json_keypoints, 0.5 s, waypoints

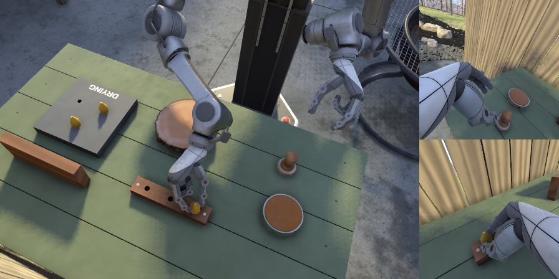R 753 45 47, 48 53 -70, 74 -67 0, 8, tips 16 34 133, 17 68 135, 7 47 75, -11 44 67. L 445 264 174, 66 -28 -70, -38 -92 0, 52, tips 13 -17 134, 26 -85 136, 7 -85 135, -11 -43 71. Base. Camera 999 162 791, -50 -18 -85, -41 91 4
{"right": {"points": [695.3, -19.1, 130.9, 742.8, 54.1, 47.4, 763.5, 35.4, 47.3], "thumb": [15.9, 33.8, 133.4], "index": [17.3, 68.4, 135.2], "middle": [7.1, 47.5, 75.2], "ring": [-10.6, 43.7, 66.6]}, "left": {"points": [366.1, 297.2, 257.6, 431.8, 230.9, 174.0, 459.2, 297.1, 173.8], "thumb": [13.1, -17.0, 134.1], "index": [25.7, -84.7, 135.6], "middle": [6.9, -84.8, 135.2], "ring": [-10.8, -43.1, 71.2]}, "base": [0.0, 0.0, 0.000]}

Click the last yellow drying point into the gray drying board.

{"right": {"points": [691.6, -30.1, 162.5, 742.1, 40.4, 79.0, 756.9, 27.0, 79.0], "thumb": [20.5, 73.5, 113.0], "index": [24.8, 25.7, 112.1], "middle": [7.2, 47.5, 69.3], "ring": [-10.6, 44.8, 61.7]}, "left": {"points": [366.1, 296.9, 257.6, 431.8, 230.7, 174.0, 459.2, 296.9, 173.9], "thumb": [12.8, -16.4, 134.3], "index": [26.1, -84.7, 134.9], "middle": [6.4, -84.6, 135.1], "ring": [-10.9, -43.1, 71.4]}, "base": [-0.2, 0.0, 0.000]}
